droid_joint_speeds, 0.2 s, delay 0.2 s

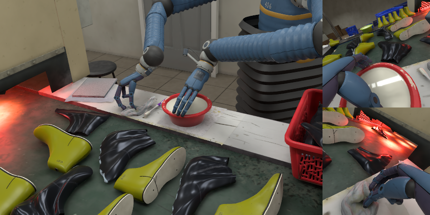R joints 81 12 -97 87 -145 72 -67, 803 174 777, 14 28 -95, 94 -33 4, 27, tips 15 21 144, 23 61 142, 6 63 142, -9 32 70. L joints 96 63 -115 133 -149 87 -34, 609 315 828, 36 -18 -91, -53 -85 -4, 116, tips 15 50 122, 23 -135 125, 6 -135 125, -10 -136 120. Torso joints 335. Camera 887 1419 1452, -15 -86 -49, -97 21 -7

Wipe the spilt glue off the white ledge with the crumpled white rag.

[0.02, 0.17, -0.01, 0.13, 0.00, -0.03, -0.02, 0.77, 0.000, 0.000, 0.000, 0.000, 0.000, 0.000, 0.000, 0.000, 0.000, 0.000, 0.000, 0.000, 0.00, 0.00, 0.00, 0.00, 0.00, 0.00, 0.00, 0.00, 0.000, 0.000, 0.000, 0.000, 0.000, 0.000, 0.000, 0.000, 0.000, 0.000, 0.000, 0.000, 0.000]
